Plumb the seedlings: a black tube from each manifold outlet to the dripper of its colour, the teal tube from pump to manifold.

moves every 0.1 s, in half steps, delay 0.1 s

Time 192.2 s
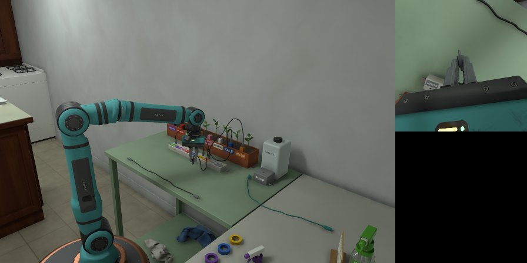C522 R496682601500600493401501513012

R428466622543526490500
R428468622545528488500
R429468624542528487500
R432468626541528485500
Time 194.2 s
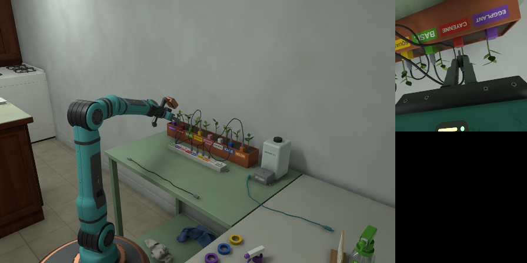C522 R472669713565551557434500575012

R501498498
hold
hold
hold
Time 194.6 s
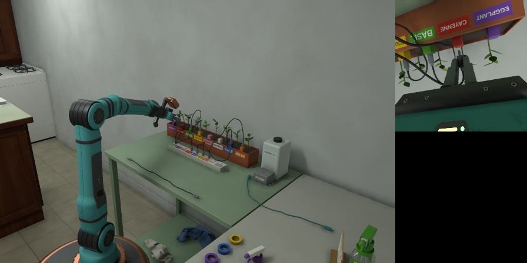C522 R473669714565550557434500575012

hold
R502496494
hold
hold
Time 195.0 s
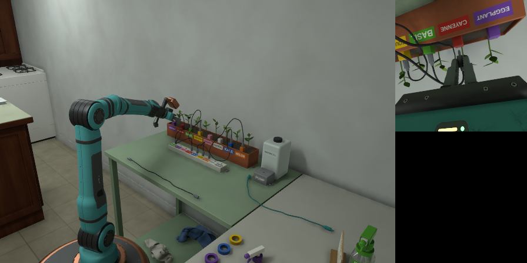C522 R474669714565550557434500575012

hold
hold
R509504505501500498500
R517512514503500497500
R524514521
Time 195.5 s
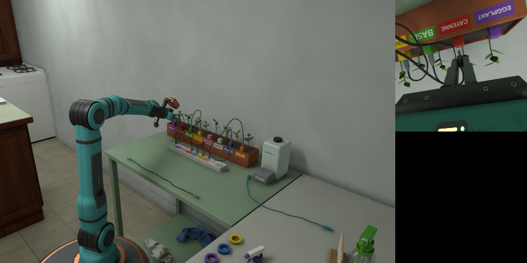C522 R474670714565550557434500575012

R523508520
R516502512
R509500505
R504502501
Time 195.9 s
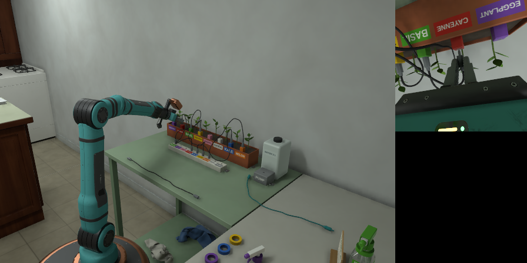C522 R478672718566549557434500575012

R501504498
R500512497
R498514499
R498520499499500502500
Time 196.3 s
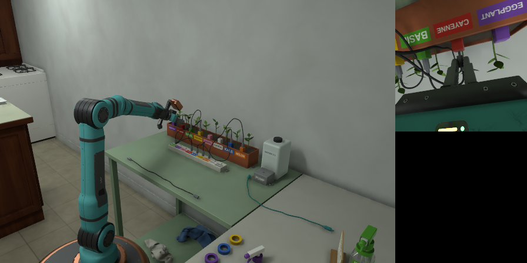C522 R479673718566548557434500575012

R500524500497500503500
R500530500496500505500
R503534500495500506500
hold
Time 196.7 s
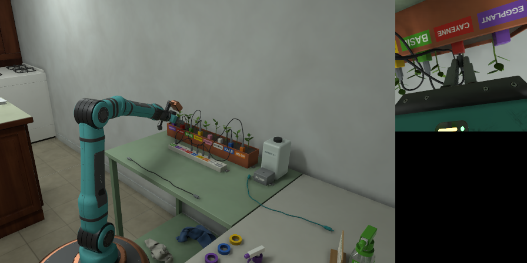C522 R479675718566548558434500575012

R503526500
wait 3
R500510500497500503500
R500498497499500502500
R500496497
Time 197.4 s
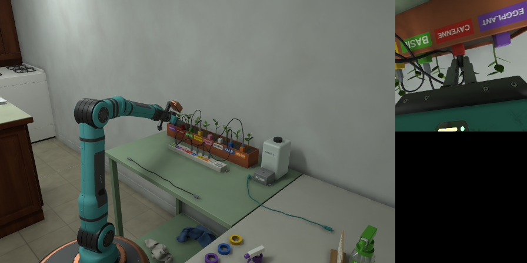C522 R479675718566548558434500575012

R500494497
hold
hold
R500496497500500500512
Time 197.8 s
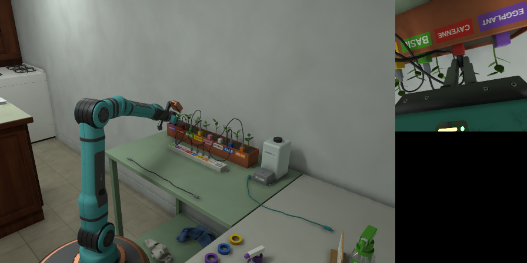C522 R479675718566549557434500575012

R497496495
R489488488
R477478477502502501500
R459462464498506506500
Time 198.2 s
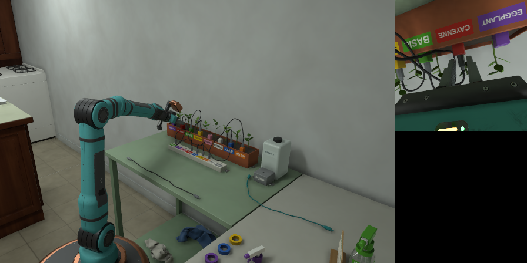C522 R478674717566549557434500575024

R446456450492514512500
R432472434485524521500
R424494423478534531500
R423516420476542539500
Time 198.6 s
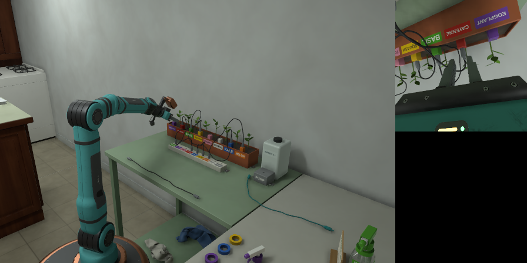C522 R468669708567558548442499582024

R424522419476544544500
R429524423479546545500
R430522424482546547500
R434522429485548550500
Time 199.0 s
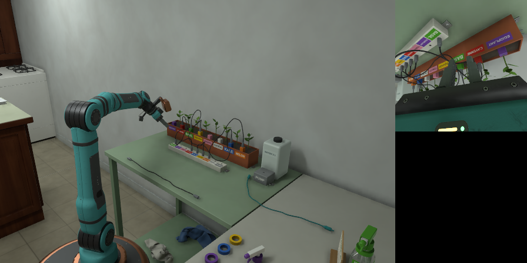C522 R454673694558579521467499594024

R436520430488548551500
R438522430492548552500
R438522432496548552500
R437522431500548552500
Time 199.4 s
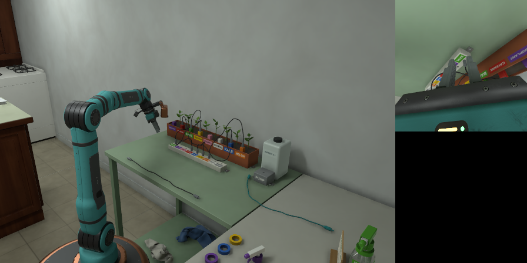C522 R443677682534594502496499600024

R436520432504546552500
R437522430508546550500
R435522430511546549503
R435524428514548548500
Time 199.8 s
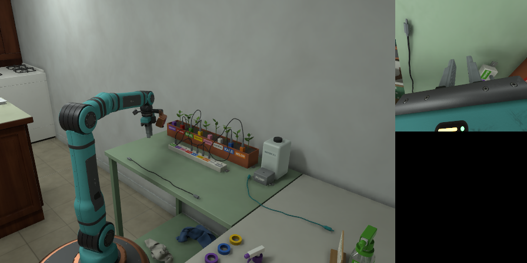C522 R431681670503600500525499597024

R433524428518546547500
R430524424521546545500
R429524423524544542500
R431522426522538536500
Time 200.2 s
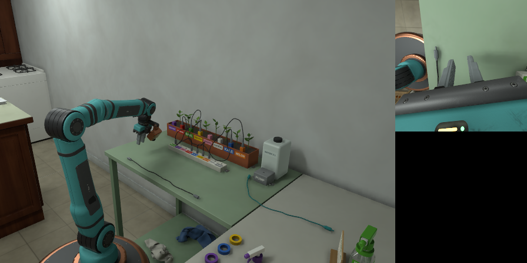C522 R418686657476596515552500585027

R438522435520532527500
R452518449514522519500
R467512463510516512500
R481504479505508506500
